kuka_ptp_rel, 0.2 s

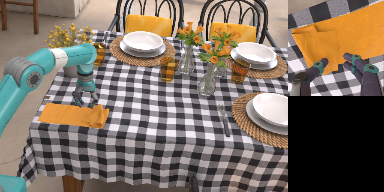R joints 27 44 63 -25 87 -132, 496 -223 809, 0 0 -100, 19 98 0, 28, tips 0 -22 122, 10 21 123, -10 21 123. Torso joints 380. Camera -504 -508 1628, 80 5 -59, 12 -99 7

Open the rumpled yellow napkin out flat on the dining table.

PTP_REL {A1 0.00, A2 0.15, A3 -0.30, A4 -0.07, A5 0.19, A6 -0.07}
GRIP(28.1)
